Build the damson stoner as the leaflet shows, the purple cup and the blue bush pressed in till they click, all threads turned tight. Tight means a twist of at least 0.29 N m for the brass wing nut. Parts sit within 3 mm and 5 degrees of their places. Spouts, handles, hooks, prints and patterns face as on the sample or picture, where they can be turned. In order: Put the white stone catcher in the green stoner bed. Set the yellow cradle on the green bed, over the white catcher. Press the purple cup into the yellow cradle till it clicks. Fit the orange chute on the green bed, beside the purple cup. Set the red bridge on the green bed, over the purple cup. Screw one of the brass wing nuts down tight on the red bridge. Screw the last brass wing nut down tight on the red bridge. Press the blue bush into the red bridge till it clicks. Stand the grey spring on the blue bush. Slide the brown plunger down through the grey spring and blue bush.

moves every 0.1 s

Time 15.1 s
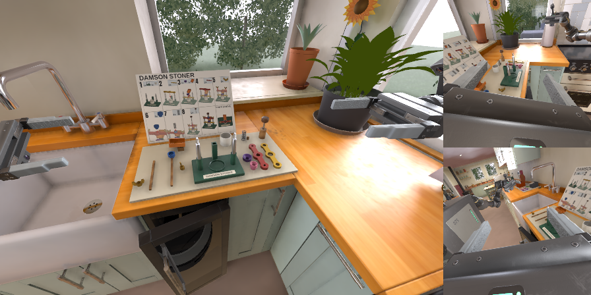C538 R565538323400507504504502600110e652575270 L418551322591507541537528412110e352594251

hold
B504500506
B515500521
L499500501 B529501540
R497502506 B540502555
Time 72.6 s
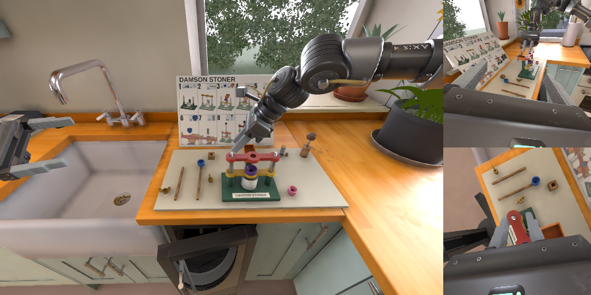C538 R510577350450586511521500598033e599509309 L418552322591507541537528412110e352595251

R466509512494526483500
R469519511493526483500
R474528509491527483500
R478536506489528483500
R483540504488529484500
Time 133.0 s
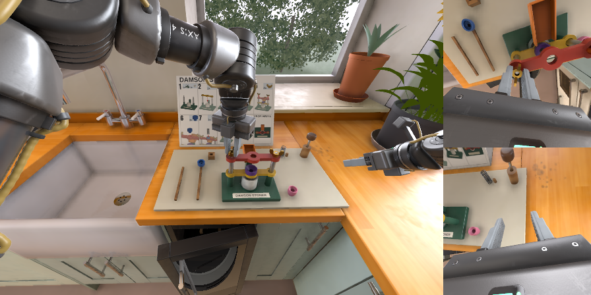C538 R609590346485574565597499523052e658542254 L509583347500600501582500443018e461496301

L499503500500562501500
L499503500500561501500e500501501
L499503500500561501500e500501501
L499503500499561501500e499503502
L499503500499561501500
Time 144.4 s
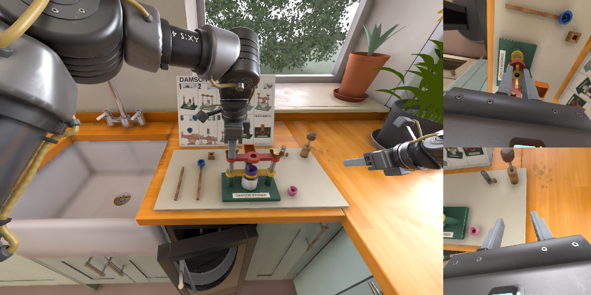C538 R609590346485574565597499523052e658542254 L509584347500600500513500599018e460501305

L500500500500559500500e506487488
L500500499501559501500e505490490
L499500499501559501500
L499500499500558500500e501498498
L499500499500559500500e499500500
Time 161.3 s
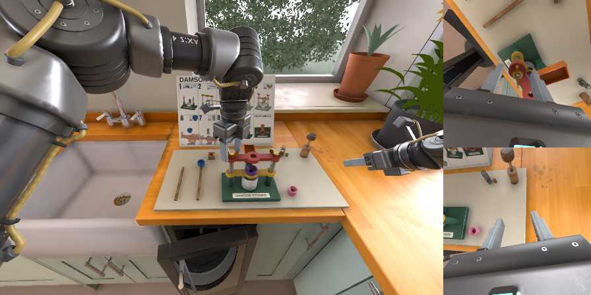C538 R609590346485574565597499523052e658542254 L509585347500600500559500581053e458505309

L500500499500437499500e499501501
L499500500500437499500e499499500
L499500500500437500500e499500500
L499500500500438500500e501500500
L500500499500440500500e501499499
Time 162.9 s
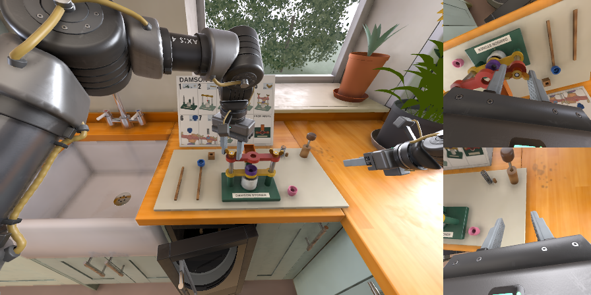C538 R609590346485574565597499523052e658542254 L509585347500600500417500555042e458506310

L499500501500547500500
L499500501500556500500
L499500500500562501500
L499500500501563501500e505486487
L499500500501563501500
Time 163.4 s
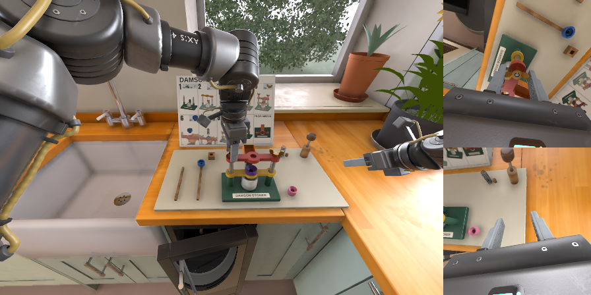C538 R609591346485574565597499523052e658542254 L509585347500600500489501599042e460501305

L499500500501563500500
L499500500500563500500e503493493
L499500499500562500500e501497497
L499500499501563501500e500499499
L499499499501563500500e500500500
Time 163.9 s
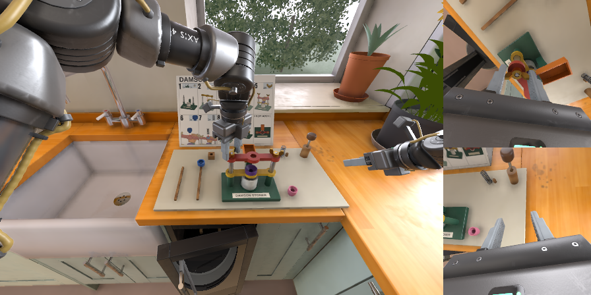C538 R608590346485574565597499523052e658542254 L509585347500600500579500562042e461497302

L499499499500563500500e500499499
L498499499500563500500e500500500
L498499499500563500500e500499500
L498499499500563500500e499500501
L498499499500563500500e500499500
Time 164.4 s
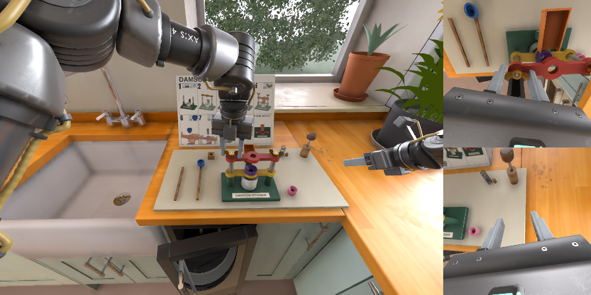C538 R608590346485574565597499523052e658542254 L509585347500600500593500465042e461497302

L498499499500562500500e499500501
L497499499500562501500e500500500
L497499499500563501500e500499499
L497499499501563500500e500499499
L497499499501563500500e499499499
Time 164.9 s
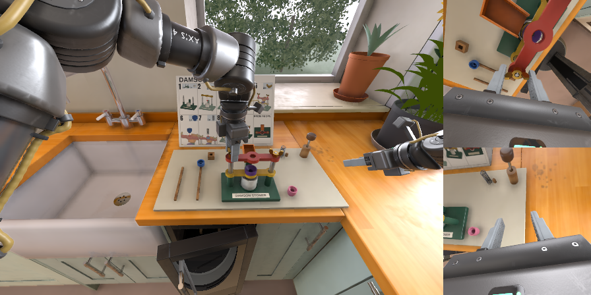C538 R608591346485574565597499523052e658542254 L509585346500600500518500402041e461497302

L497499500501562500500e499500500
L497499500500561501500e501499499
L499499500500552501500e500500500
L500499498500541500517
L501500499500526500500
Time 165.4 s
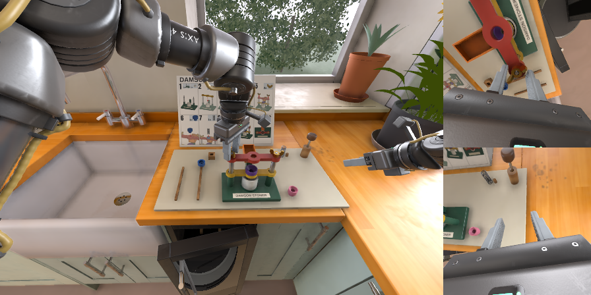C538 R609590346485574565597499523052e658542254 L509585347500600500435500424036e461497302

hold
L500500500500492500500
L499500500500474500500
L500500500500457500500
L499500500500447500500
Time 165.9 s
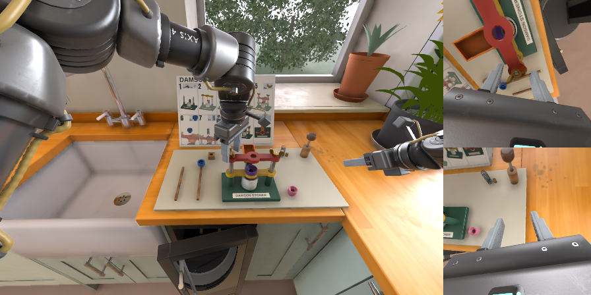C538 R609590346485574565597499523052e658542254 L509585347500600500449500414053e461498303

L500499500500443499500
L500500500500442499500
L500500500500442500500
L499500500500441500500
L499500500500441500500
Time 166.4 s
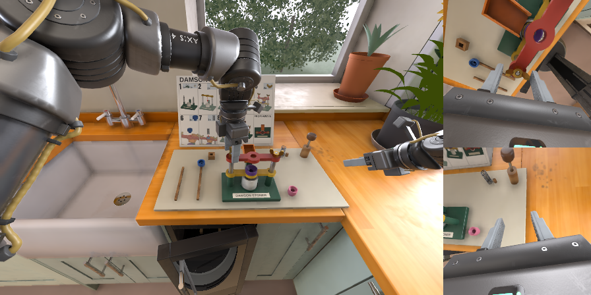C538 R609590346485574565597499523052e658542254 L509585347500600500540500408053e459503308

L500500500500442500500e498507505
L500500499500442500500e501503501
L500499500500441500500e501500499
L500500499500442500500e500500499
L500500500500442500500e500498498
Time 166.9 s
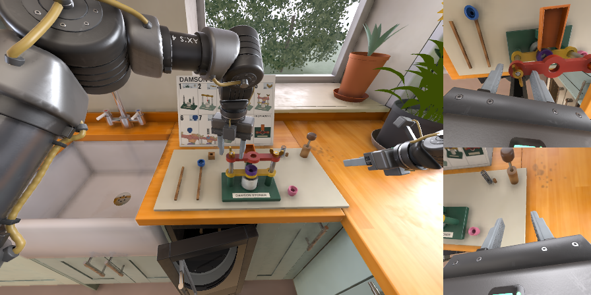C538 R609590346485574565597499523052e658542254 L509584347500600500598500480053e458505309

L499500500500442500500e500500500
L499499500500441499500e499500501
L500500500500442499500e499499500
L500500500500441500500
L500500500500442500500e501500500
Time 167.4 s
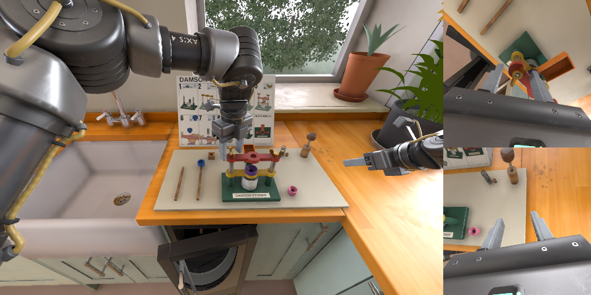C538 R609590346485574565597499523052e658542254 L509585347500600500574500568053e458505309

L500500499500442500500e500499499
L499500499500442500500e499498499
L499500499500441499500e499501501
L500500500500442499500e500500500
L499500500500443500500e500501500
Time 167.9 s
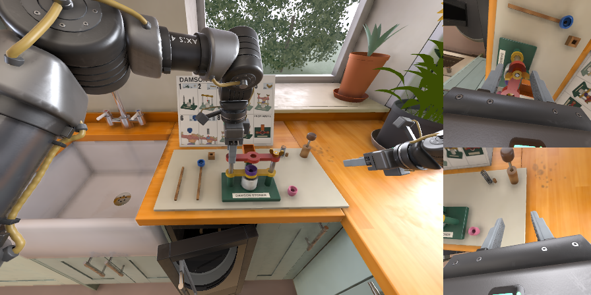C538 R609590346485574565597499523052e658542254 L509585346500600500488500599053e458505309

L500499500500450500500e501499499
L500500500500460500460
L500500500500474500460
L500500500500486500460
L499500501500494500468
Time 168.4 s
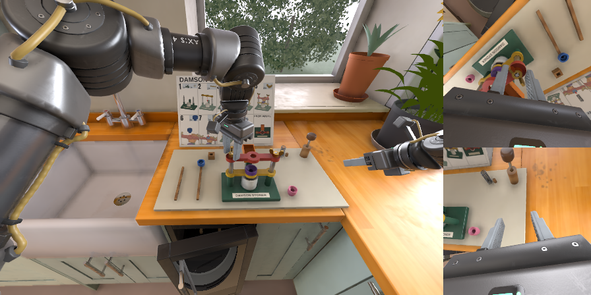C538 R608590346485574565597499523052e658542254 L509584347500600500435500576024e458506310

hold
hold
hold
hold
L499500500500514500500
L499500500500529500500e500492494
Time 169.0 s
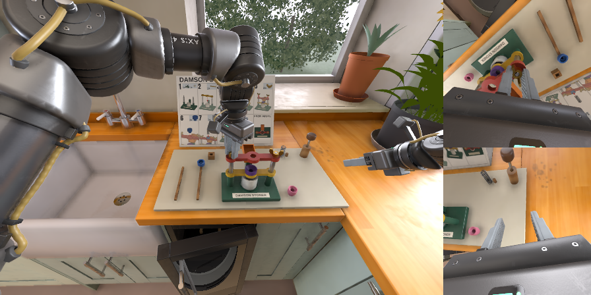C538 R608590346485574565597499523052e658542254 L509584347500600500436500577018e458506310

L499500500500546500500
L499500500500555500500
L499500500500561500500
L499501500500562500500e504486489
L499501500500563500500
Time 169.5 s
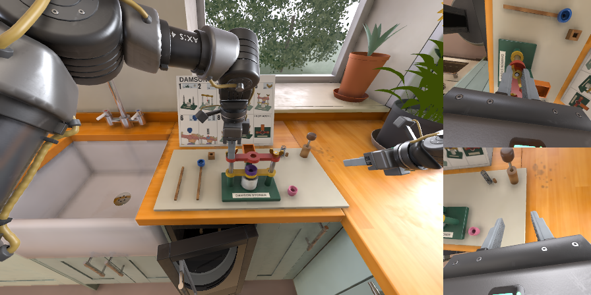C538 R609590346485574565597499523052e658542254 L509584347500600500518500598018e459501305

L499501500500563500500
L499501499500563501500
L499501499500562501500e503496495
L499501499500563501500e500500499
L499500500500493500500e500500500
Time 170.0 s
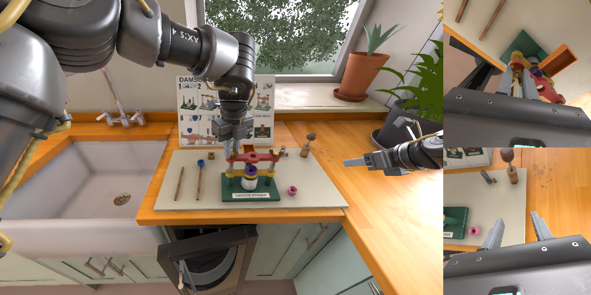C538 R608591346485574565597499523052e658542254 L509585347500600500592500539019e461497302

hold
hold
hold
hold
L499500500500510500500e499502502
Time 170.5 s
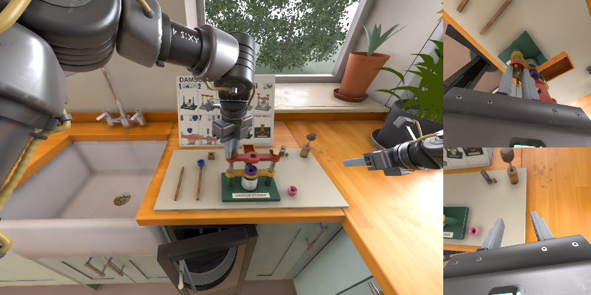C538 R608590346485574565597499523052e658542254 L509585347500600500579500561018e461497302

L499500500500518500500
L499500500500517500500
L500500499500509500500
hold
hold
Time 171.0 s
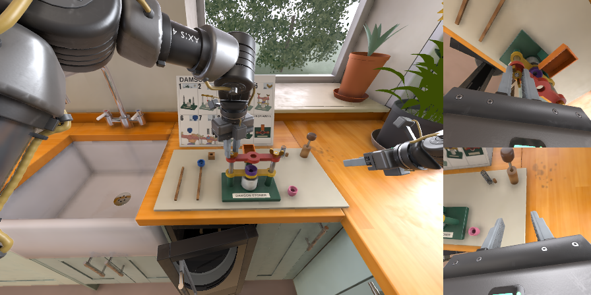C538 R609590346485574565597499523052e658542254 L509585347500600500589500546018e461497302

L500500499500506500500
L500500499500511500500e499501501
L499500499500510500500
L499500499
hold
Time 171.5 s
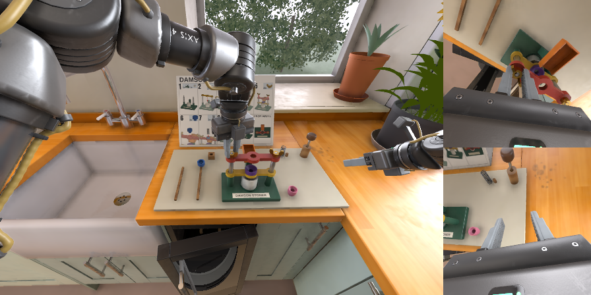C538 R608590346485574565597499523052e658542254 L509585347500600500592500538018e461497302

hold
L499500499500502500534
L499499499
hold
hold
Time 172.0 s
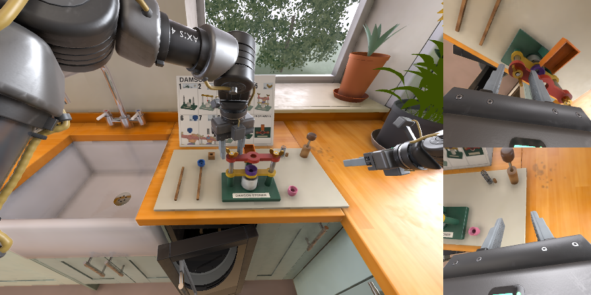C538 R609590346485574565597499523052e658542254 L509584347500600500593500537052e461497302

hold
hold
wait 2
L500496500
L500491500
L497483502502502501500
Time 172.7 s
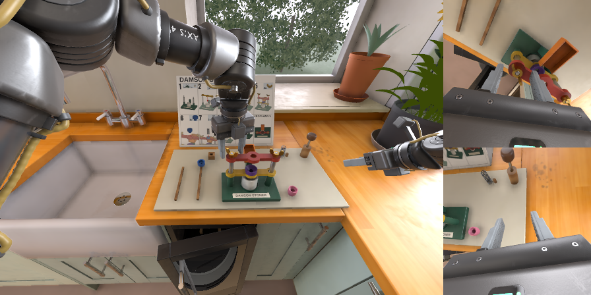C538 R609590346485574565597499523052e658542254 L509583347500600500593500536052e461497301

L492477506505506502500
L481478514509511503500e490485489
L467488523514516504500e476488497
L455503532517520504494e462494505
L451518536520523503500e452501512
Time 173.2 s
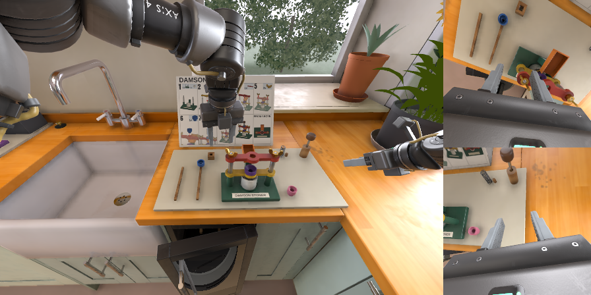C538 R608591346485574565597499523052e658543254 L498577355497598517598500518052e453491299

L454530536520524501500e445511518
L459537533521524500500e439522523
L467542527520523498500e437533527
L475547522520523497500e434547529
L482548517519522495500e438555527
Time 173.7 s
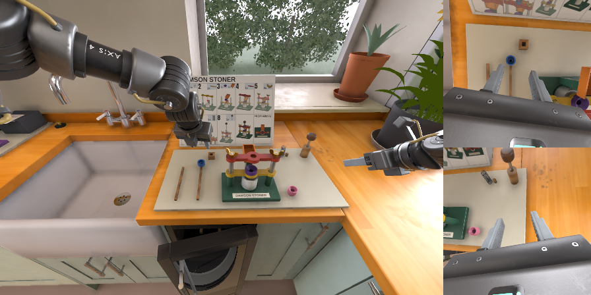C538 R609590346485574565597499523052e658542254 L481594369511588546598499479046e426503310

L488546513517519495500e447553520
L493539508514516495500e457547513
L498532504511513495500e463546509
L501523502509510496500e469540506
L501515501506506497500
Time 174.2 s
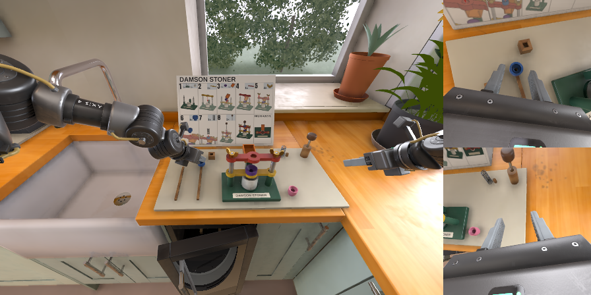C538 R609590346485574565597499523052e658542254 L478612373530575559589500455046e406525316

L500508501503503498500
L500504500501501499500
hold
hold
hold
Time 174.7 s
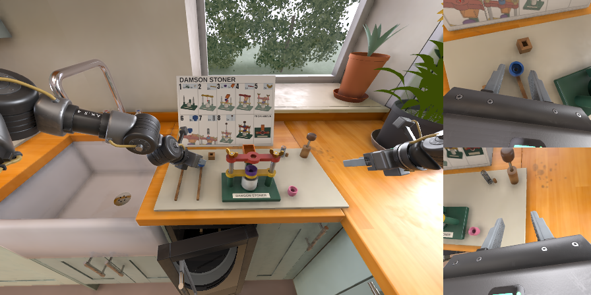C538 R609591346485574565597499523052e658543254 L478614373533573560588500452046e403529317

hold
L499500500
L500502502
L502506504
L504511507500501500500
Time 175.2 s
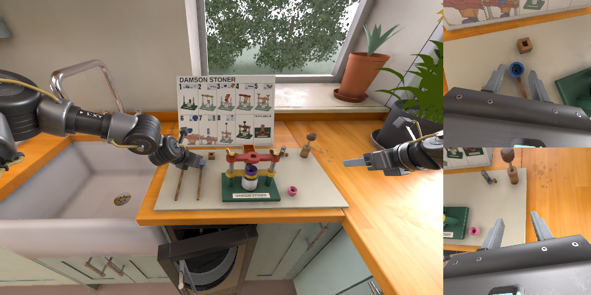C538 R609591346485574565597499523052e658543254 L478615374533573560588500452046e404530317

L505514509
L504513509
L502509506
L501504503
hold
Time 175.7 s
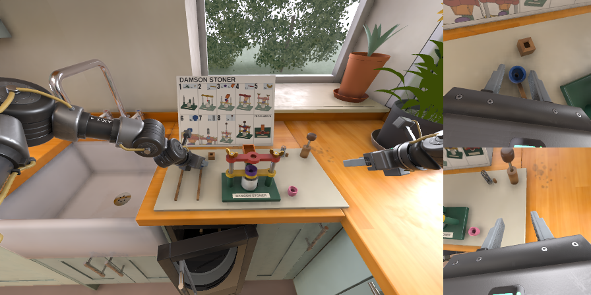C538 R609591346485574565597499523052e658542254 L480620377534573560587500452046e406535319

hold
hold
L500500500500500500473
hold
hold
L500500500
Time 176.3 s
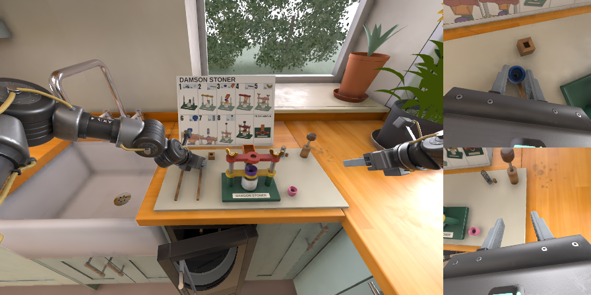C538 R609591346485574565597499523052e658542254 L480620377534573560587500452032e406535319

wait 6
L501500500
hold
hold
hold
L500494500
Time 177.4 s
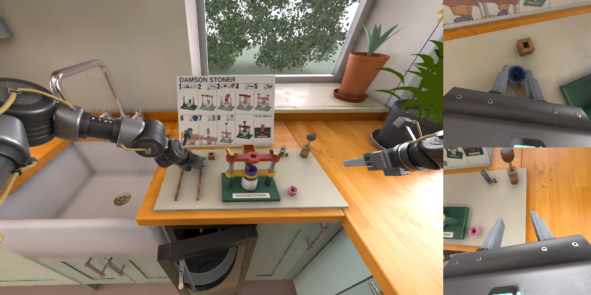C538 R609591346485574565597499523052e658543254 L480620377533573560587500452031e406535319

L500486499
L502472498500502500500
L505459496500504501500
L513448493500505500500e503463488
L520444488500505500500e509459487
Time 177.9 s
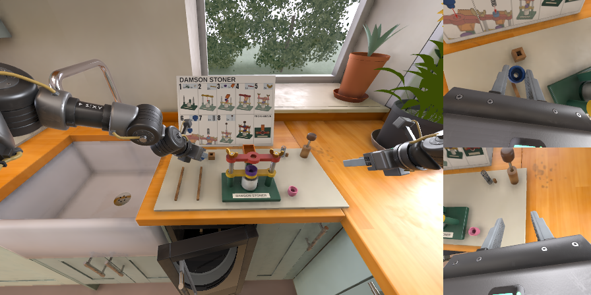C538 R609591346485574565597499523052e658542254 L482606376536573559586500448031e406525316

L530445482500506500500e516459487
L535449479500506500500
L541455476500506500500
L545460473500506500500
L549467470500506500500
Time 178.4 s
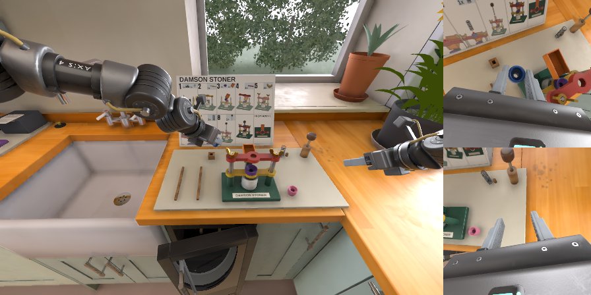C538 R609590346485574565597499523052e658542254 L499583366541573555580500440031e415508311

L551473469500506500500e539475492
L552480469500506500500
L551486470500506500500
L544497474500505500500
L534504480500504499500
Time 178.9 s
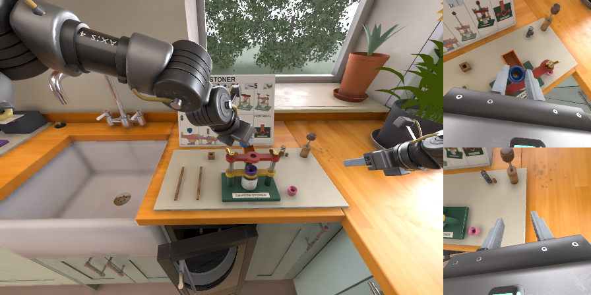C538 R608590346485574565597499523052e658542254 L522574352546573551574500433031e433500308

L521510487
L510510493
L502507498500501500500
hold
hold
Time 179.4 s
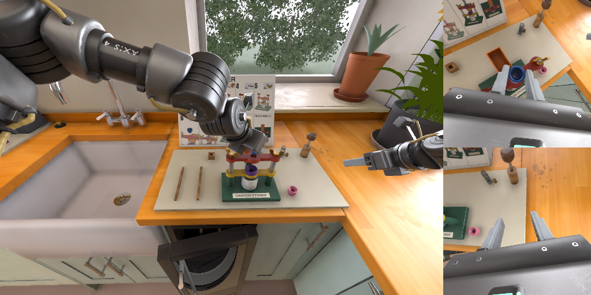C538 R609590346485574565597499523052e658542254 L528578348548572550573500431031e439502310

hold
hold
L499502499
L498505499
L498507499500500501500
L499507499
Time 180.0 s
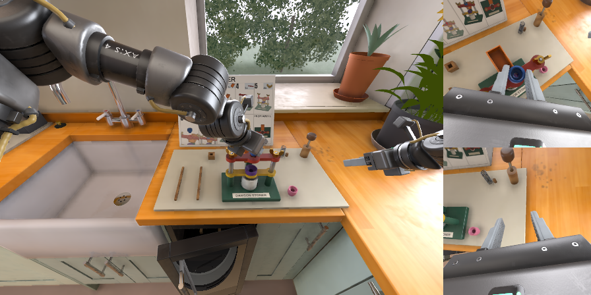C538 R609590346485574565597499523052e658542254 L528579348547573550573500431031e438502310

L500506499
L500506500
L500506500
L500506500
L500506499e502501501
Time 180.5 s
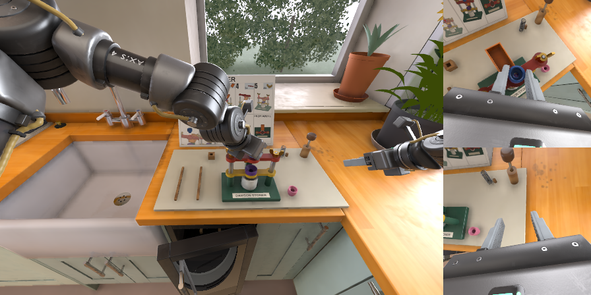C538 R609590346485574565597499523052e658542254 L528582348547573550573500431031e439504311

L500506500e502501501
L500506500e502502501
L500509500e502504502
L500511500
L500514500
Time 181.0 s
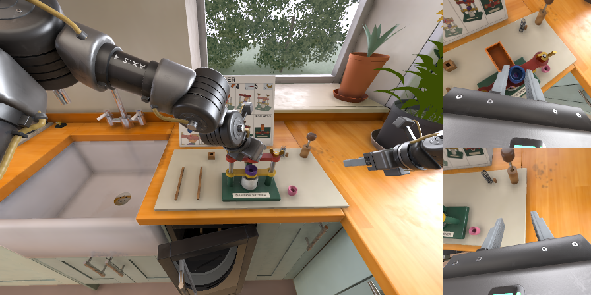C538 R609590346485574565597499523052e658542255 L528583348548572551573500431031e440504312

L500515500
L500518500
L500520500
hold
L500519500
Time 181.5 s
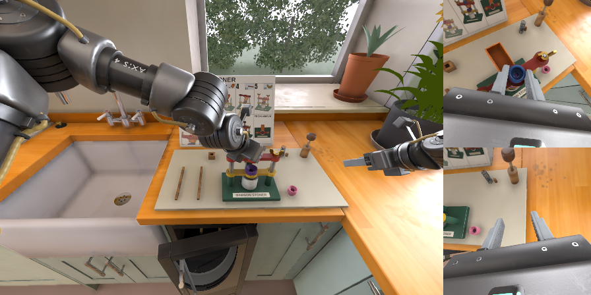C538 R609590346485574565597499523052e658543255 L528584349549570552573501431032e439505313

hold
hold
R497503507 L500514500
R492505513500499500500 L500510500
R483509523500498500500 L501506500
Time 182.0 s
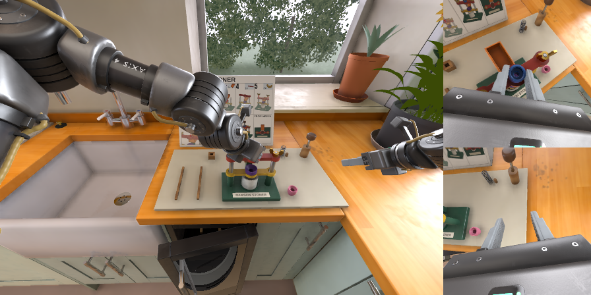C538 R607591347485574565597499523052e658541257 L528584349548571552573500432031e439505313

R475511531501498500483 L501503500497500502510
R465513539501497500500 L501501500
R460514543501497501500
R457514546501496501500e470484555
R458515546501497501500e467489554 L500500499
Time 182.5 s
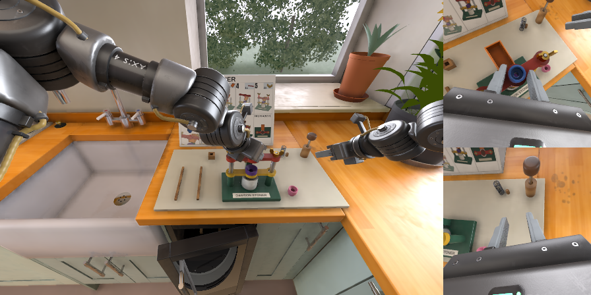C538 R592597364482574565596499528035e648534277 L528584348547572550573500432041e440504311

R459516545502497500500e466494551 L498497497
R462518543502497500500e467502546 L494491496
R469517537502497500500 L491481497
R477516530501497501500 L486473500
R486512520 L474470505500500501500
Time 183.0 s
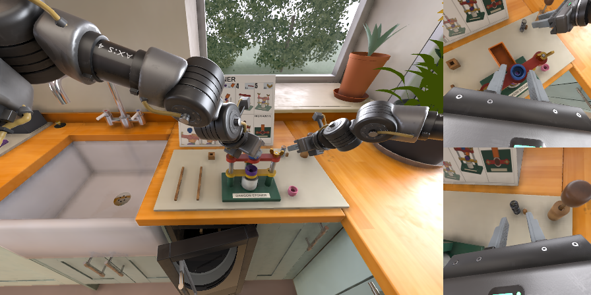C538 R576605383478573565595499532035e634534297 L525578347547573550573500432041e436501309

R493509512 L460475510e457489489
R497505505 L448485515e447497491
L441494518499500500500e442505492
L440503519e443512494
L441508519e446516493
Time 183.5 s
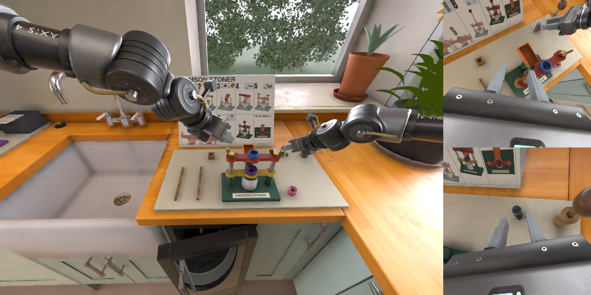C538 R574608386478572565594499533035e631536300 L502571354547573549573500431041e413500305

L443512518
L445515518
L445518519
L446521520499500501500
L450522520e466523492
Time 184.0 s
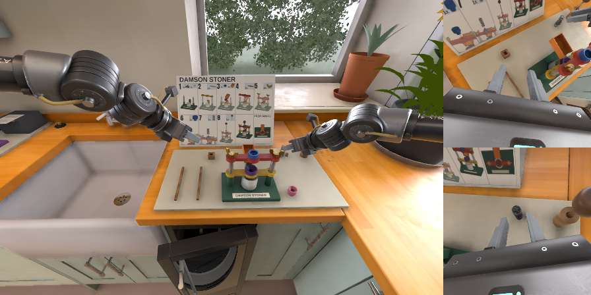C538 R574607386478572566594499533035e631536300 L476579362547574549573500431041e390511301

L454524520e472521493
L465523518
L475521516
L488516512
L496511508
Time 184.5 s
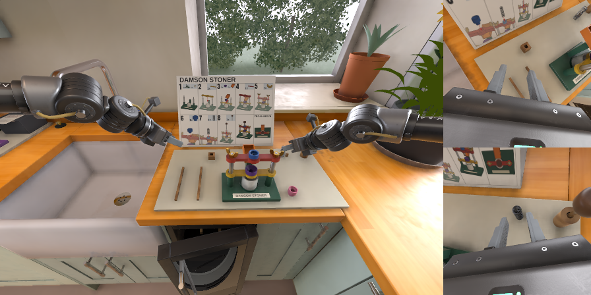C538 R574608386478572566594499533035e632536300 L460589371546574548573500431041e381520300

L500506504
hold
hold
hold
hold
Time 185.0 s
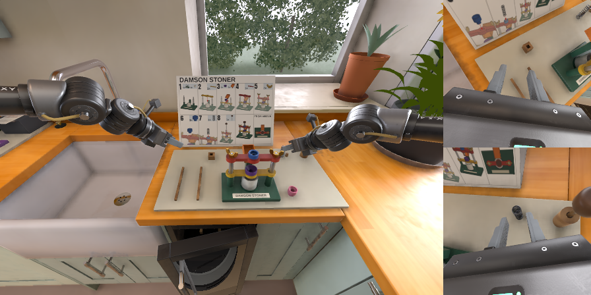C538 R574608386478572566594499533035e631536300 L460591372546574549573500431041e381521301

R499503503
R498507506
R497512511
R496516514
R495516515
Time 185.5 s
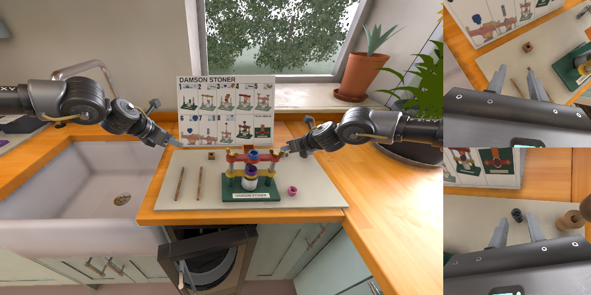C538 R573612390478572565594499533035e629539303 L460590372546574549573500431041e381521301

R495514512
R497508508
R498505504
hold
hold
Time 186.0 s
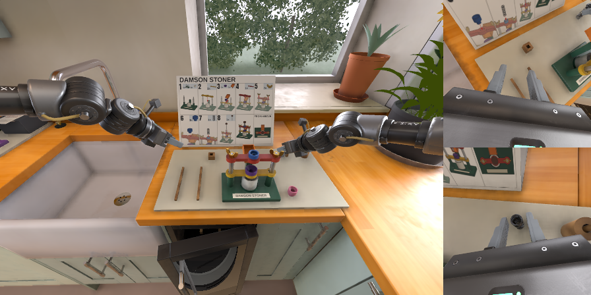C538 R571616394478572565594499533035e626542306 L460590372546574549573500431041e381521300

hold
R500500500500500500481
hold
R500500501
hold
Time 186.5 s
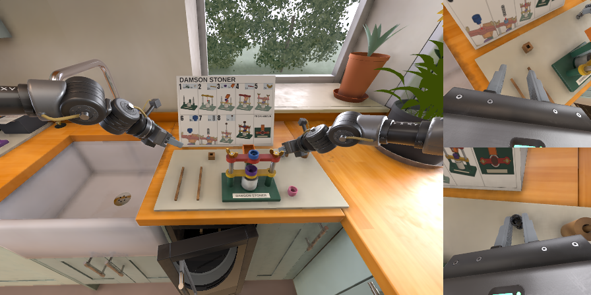C538 R571616394478572566594499533020e626542306 L460591372546574549573500431041e381521301

R500500500
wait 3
R500495500
R500488499
R498475498500498500500
R495464495500496500500e502477492
